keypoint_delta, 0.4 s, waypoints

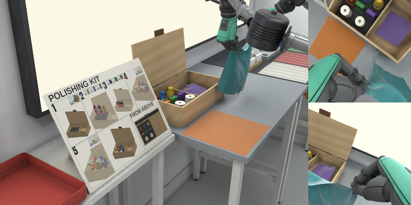R 429 358 1478, -34 93 -18, -80 -18 57, 0, tips 15 44 125, 24 51 125, 6 51 126, -10 43 56, -22 42 51. L 311 359 1316, 60 65 46, 50 -76 42, 0, tips 14 -42 124, 24 -49 125, 6 -49 126, -10 -43 56, -22 -42 51. Base. Camera 1439, 0 42 91, 100 0 0

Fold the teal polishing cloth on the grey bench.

R502501500500499499500499499t500513496i498493497m499493497r500500500l500500500 L497513489502475522512477517t501490497i498505498m500504498r500500500l500500500 B500500500
